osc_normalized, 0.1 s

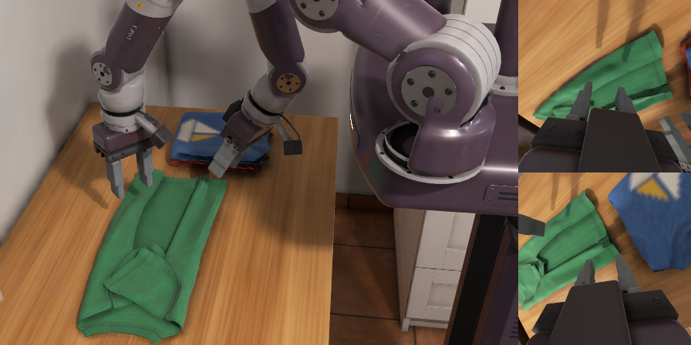R 361 -90 859, 48 -3 -88, -38 -91 -18, 40. L 507 -1 868, 1 0 -100, -70 -71 -1, 44. Base. Camera 196 883 1555, 9 -80 -59, -99 -11 0

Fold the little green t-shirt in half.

[0.000, 0.000, 0.000, -0.009, -0.001, 0.008, 0.15, 0.002, -0.004, 0.000, 0.005, 0.000, 0.005, 0.07, 0.000, 0.000, 0.000]
